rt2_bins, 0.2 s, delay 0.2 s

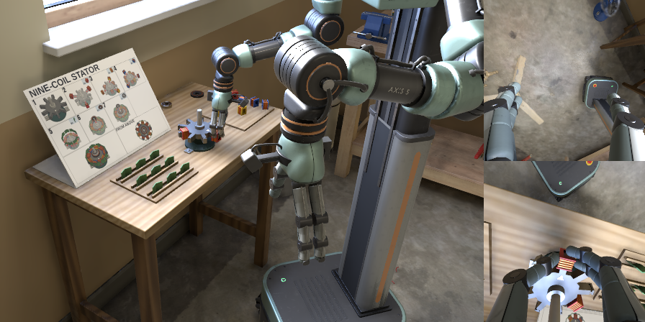R 366 -248 72, 6 0 -100, 50 87 3, 14, tips 0 -15 145, 12 11 144, -12 21 147. L 464 547 375, 0 0 -100, 0 -100 0, 126, tips 0 75 145, 12 -74 147, -12 -74 147. Base. Camera 711 1052 835, -26 -80 -54, -96 29 4

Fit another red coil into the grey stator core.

0 128 127 127 128 128 128 254 128 127 130 128 128 128 128 128 128 128 128 128 128 128 128 0 128 128 128 128 128 128 128 128 128 128 128 128
